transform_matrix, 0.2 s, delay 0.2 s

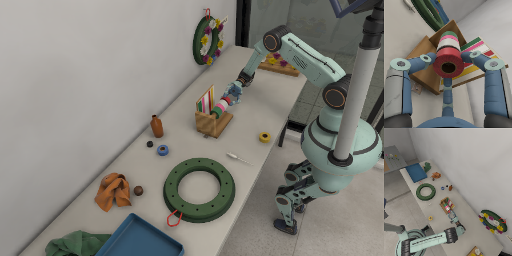R 493 45 944, 4 100 -6, 91 -1 42, 48, tips 0 -31 146, 29 17 146, -28 16 146. Base. Camera 11 1026 1805, 43 -57 -69, -85 -53 -9
matrix: -0.418 0.908 0.039 0.493 0.071 -0.010 0.997 0.045 0.906 0.419 -0.060 0.944; gripper: 0.048; thumb: 0.000 -0.031 0.146; index: 0.029 0.017 0.146; middle: -0.028 0.016 0.146
base: 0.000 0.000 0.000

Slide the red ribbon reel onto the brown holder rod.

matrix: -0.418 0.908 0.039 0.493 0.072 -0.009 0.997 0.077 0.906 0.419 -0.061 0.944; gripper: 0.034; thumb: 0.000 -0.016 0.141; index: 0.009 0.005 0.138; middle: -0.009 0.004 0.138
